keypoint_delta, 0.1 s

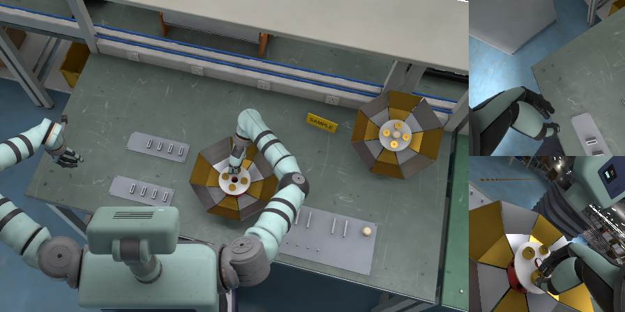R -14 1598 674, -1 100 -2, -52 -2 -85, 9, tips 12 28 104, 20 50 105, 5 50 105. L -544 1501 660, 60 80 -1, 80 -59 15, 16, tips 13 -25 105, 20 -54 105, 6 -54 106. Base. Camera 1718, -1 91 41, 100 1 0

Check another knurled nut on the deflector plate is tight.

R500511500507500503497500499t500500500i500501501m500501500 L501500501502498501495504500t500500500i500501500m500500500 B500500500
